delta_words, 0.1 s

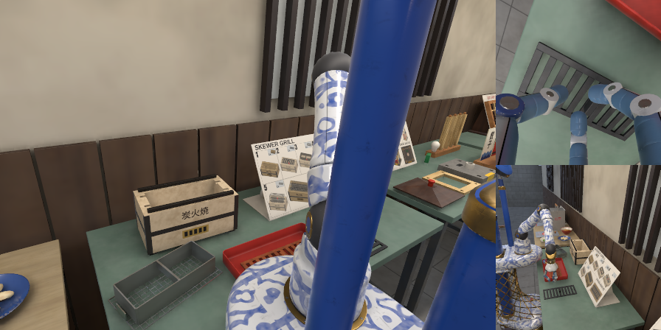R 389 525 823, 0 100 1, -54 0 84, 25, tips 0 -20 147, 18 10 146, -17 10 147. Base. Camera 625, 2 38 92, 100 -5 0

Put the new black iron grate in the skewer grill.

R right 0 tipaway 0 close 1t500500499i500500500m500500500 B508496500
